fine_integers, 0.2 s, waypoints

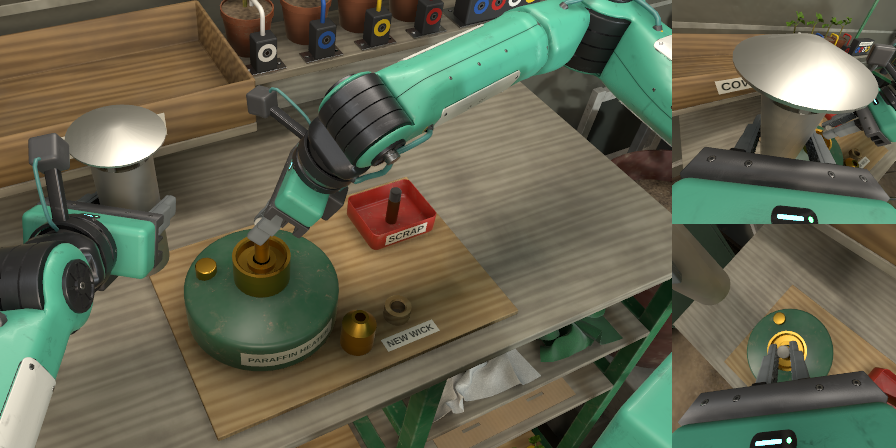R 574 111 171, 41 30 -86, 58 -81 -1, 16. L 618 241 254, 57 -70 -43, -77 -64 0, 57. Camera 125 451 763, 48 -50 -72, -67 -74 6
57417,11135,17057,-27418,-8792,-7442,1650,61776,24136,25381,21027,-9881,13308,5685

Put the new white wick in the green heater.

57438,11059,15854,-27422,-8788,-7432,680,61767,24113,25420,21020,-9883,13323,4689
